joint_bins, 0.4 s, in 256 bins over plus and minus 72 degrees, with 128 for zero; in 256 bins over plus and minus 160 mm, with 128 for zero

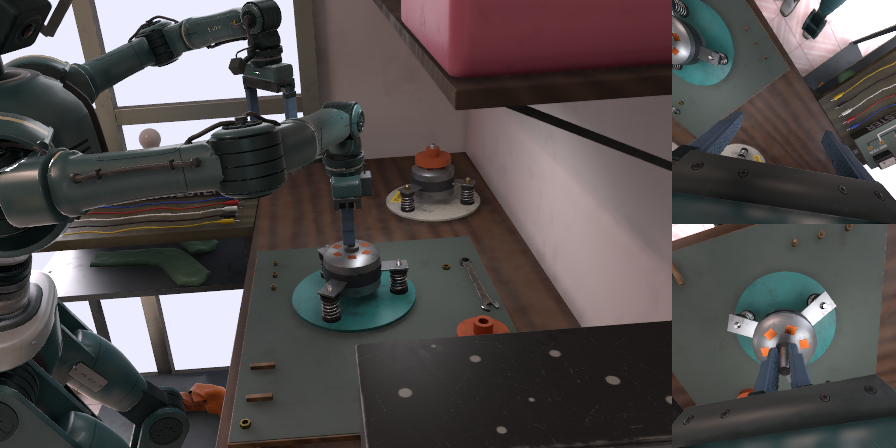R joints 95 19 -101 75 -83 83 -111, 538 -86 944, 0 -2 -100, 25 97 -2, 15. L joints 103 43 -86 95 -79 101 -100, 476 203 1081, 0 0 -100, -45 89 0, 110. Torso joints 398. Base. Camera 258 -1051 1455, 23 87 -44, 96 -29 -6

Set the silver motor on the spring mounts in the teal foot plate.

127 128 128 128 127 127 128 0 128 128 128 128 128 128 128 255 128 128 128 128
